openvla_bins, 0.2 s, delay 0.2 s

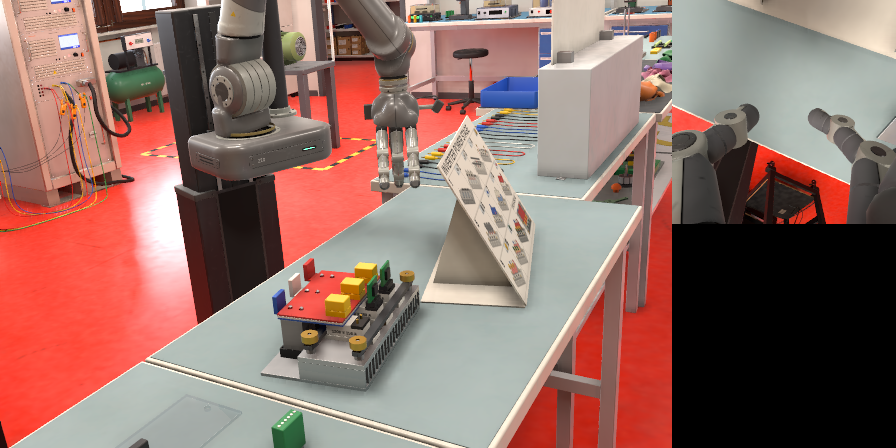R 135 -112 1565, 8 94 33, -5 33 -94, 50, tips 0 -38 176, 30 125 157, 0 36 178, -30 125 157. Base. Camera 606, -8 -94 -34

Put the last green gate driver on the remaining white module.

149 118 167 126 119 124 85 128 128 128 128 128 128 128 128 128 128 128 128 128 128 128
